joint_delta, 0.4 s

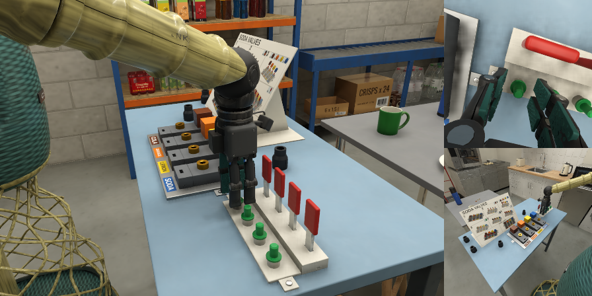R joints 146 64 21 117 -77 -66 34, 615 -449 46, 1 -1 -100, 4 -100 1, 43. Torso joints 592. Base. Camera 445 -998 405, 23 88 -42, 96 -27 -4

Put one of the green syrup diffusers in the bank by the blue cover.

R500501499500499501500460
